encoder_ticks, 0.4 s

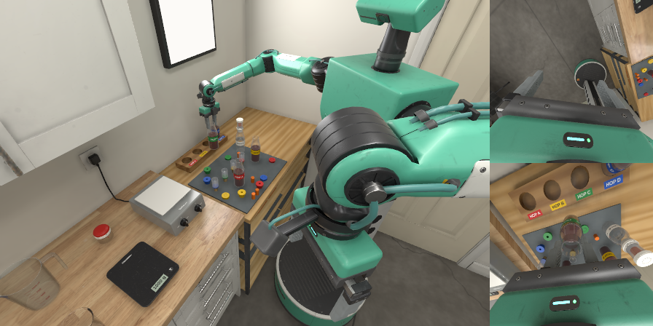R joints 60 79 -73 89 -95 77 -113, 518 -593 246, 0 1 -100, -84 -54 0, 39. L joints -24 127 29 95 123 -87 21, 542 449 589, 0 0 -100, 0 -100 0, 110. Torso joints 886. Base. Camera 689 583 932, -23 -74 -64, -95 30 -1
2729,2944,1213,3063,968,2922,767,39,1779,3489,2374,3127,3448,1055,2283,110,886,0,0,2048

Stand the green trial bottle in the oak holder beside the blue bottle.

2792,2919,1170,2862,1008,2930,589,29,1781,3490,2375,3125,3450,1051,2282,110,883,0,0,2048
